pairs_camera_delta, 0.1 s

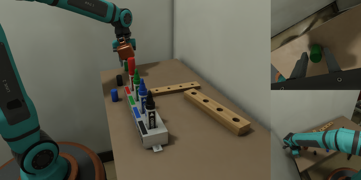R -45 -137 988, 9 87 49, 100 -7 -7, 38. Camera 402, -9 -87 -49

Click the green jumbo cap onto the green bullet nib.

position x=+0 y=+0 z=+0 grip=-38
